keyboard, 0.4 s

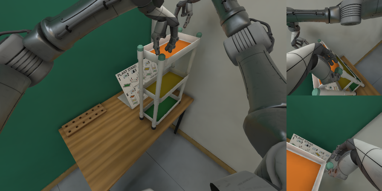R 209 202 755, 0 100 0, -64 0 77, 34, tips 14 26 134, 26 76 135, 6 76 135, -11 45 64. L 75 200 435, 0 100 0, -82 0 -58, 34, tips 14 -26 134, 26 -75 135, 6 -77 135, -11 -45 64. Base. Head -15 45. Camera 770, 0 71 70, 100 0 0

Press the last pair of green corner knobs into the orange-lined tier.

R> a21 r69 s19 z22 thumb -2 -12 0 index -1 14 0 middle 0 14 0 ring 0 -1 5 L> d12 r74 s30 z21 thumb -2 12 0 index 0 -12 1 middle 0 -13 0 ring 0 1 5
